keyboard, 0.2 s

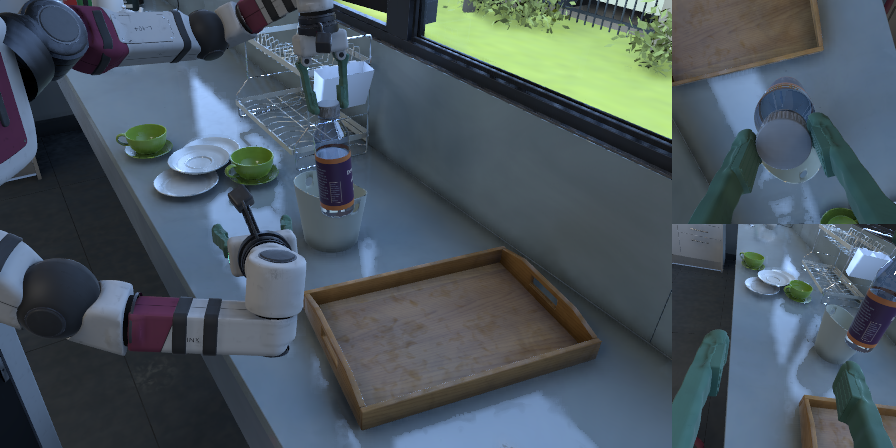R -119 490 719, -25 30 92, 96 1 26, 85. L -12 403 1001, 13 98 -15, -92 6 -38, 39. Camera 794, 0 55 83, 100 -1 0

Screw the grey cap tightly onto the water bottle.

R> r1 L> a2 r3 w37 q10 j3 x9
